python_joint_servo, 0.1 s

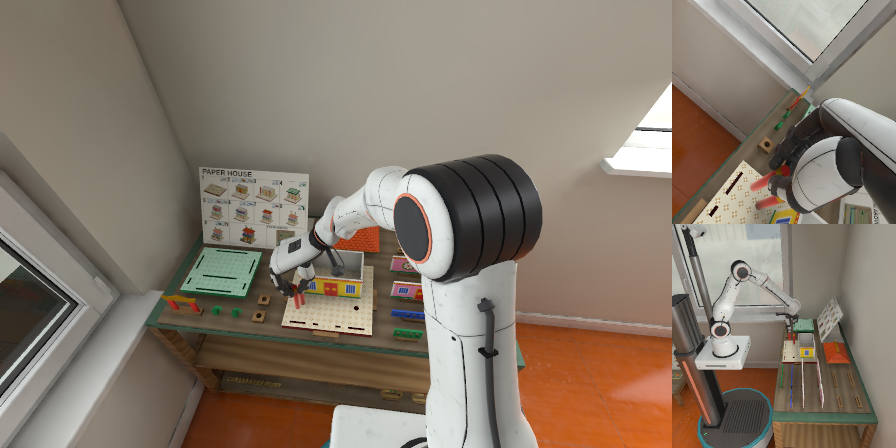R joints -24 24 113 41 54 -129, 466 334 908, 0 1 -100, -14 99 1, 4, tips 22 50 176, 34 75 177, 9 76 178, -14 61 79, -31 60 72. Torso joints 545. Base. Camera 23 167 1615, 71 8 -70, 11 -99 0
arm.servo_j([-0.422, 0.422, 1.970, 0.711, 0.939, -2.248])
arm.gripper.move(0.004)
arm.move_thumb(0.022, 0.050, 0.176)
arm.move_index(0.034, 0.075, 0.177)
arm.move_middle(0.009, 0.076, 0.178)
arm.move_ring(-0.014, 0.061, 0.079)
arm.move_little(-0.031, 0.060, 0.072)
torso.move(0.545)
base.move(0.000, 0.000, 0.000)

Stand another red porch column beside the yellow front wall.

arm.servo_j([-0.309, 0.390, 2.014, 0.631, 1.006, -2.309])
arm.gripper.move(0.000)
arm.move_thumb(0.021, 0.066, 0.171)
arm.move_index(0.032, 0.070, 0.175)
arm.move_middle(0.008, 0.065, 0.173)
arm.move_ring(-0.015, 0.061, 0.079)
arm.move_little(-0.030, 0.059, 0.072)
